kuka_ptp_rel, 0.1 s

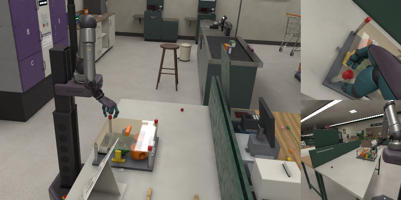R joints 57 29 -7 134 -88 -36 31, 295 -222 148, -1 2 -100, 100 1 -1, 39, tips 15 20 125, 24 74 125, 6 74 125, -10 41 58, -22 41 53. Torso joints 829. Base. Camera 722 -1766 964, -10 91 -40, 99 13 4

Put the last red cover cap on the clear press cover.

PTP_REL {A1 -1.97, A2 -1.69, A3 1.08, A4 0.85, A5 1.09, A6 1.56, A7 1.67}
GRIP(43.5)
SET_ring({ring_x 0.1, ring_y -1.0, ring_z 5.0})
SET_little({little_x -0.1, little_y 0.6, little_z 1.5})
